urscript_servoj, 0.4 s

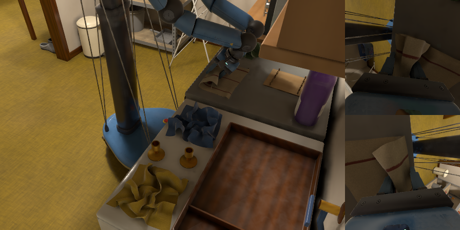R joints -18 28 49 11 -108 -71, 436 -61 883, -55 1 -84, -84 1 55, 41. L joints -18 28 49 10 -108 -72, 437 63 883, -54 0 -84, 84 -1 -54, 40. Torso joints 817. Base. Camera 757 -1108 1610, -33 66 -67, 89 45 0
servoj([-0.3088, 0.4844, 0.8570, 0.1855, -1.8904, -1.2377]) # right
rq_move(145) # right
servoj([-0.3110, 0.4838, 0.8606, 0.1716, -1.8910, -1.2619]) # left
rq_move(147) # left
set_torso([0.817])
set_base([0.000, 0.000, 0.0000])

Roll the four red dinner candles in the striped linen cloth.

servoj([-0.2966, 0.6822, 0.4280, 0.2163, -1.8300, -1.2796]) # right
rq_move(157) # right
servoj([-0.2954, 0.6988, 0.3951, 0.2038, -1.8154, -1.3033]) # left
rq_move(153) # left
set_base([0.000, 0.000, 0.0002])
